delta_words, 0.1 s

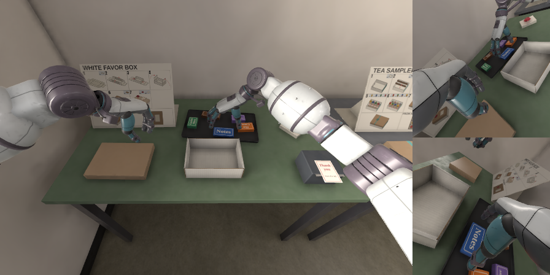R 89 543 588, 0 100 0, -99 0 11, 112, tips 21 -8 153, 30 124 155, 6 124 155. L -221 418 412, 0 100 1, -44 1 -90, 31, tips 21 -33 153, 30 -84 154, 6 -84 155. Base. Head 0 47. Camera 1384, 0 73 68, 100 0 0

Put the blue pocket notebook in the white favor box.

R left 1 down 29 near 2 tipaway 0 close 8t500504500i500495500m500495500 L right 0 tipaway 0 open 1t500500500i499500500m500500500 B500500500
